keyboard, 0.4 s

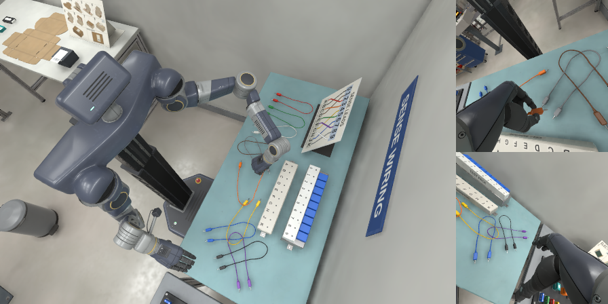R -300 987 71, 0 100 0, 90 0 -43, 96, tips 15 -12 123, 21 106 124, 4 106 125, -13 107 122, -28 104 102. L 41 1125 454, 26 97 -3, 97 -26 1, 2, tips 16 -35 124, 17 -58 126, 7 -45 62, -10 -43 56, -22 -41 51. Base. Camera 1222, -11 89 44, 99 12 0

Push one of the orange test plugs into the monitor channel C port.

L> d38 r12 s12 k13 q8 l1 x2 thumb 1 0 0
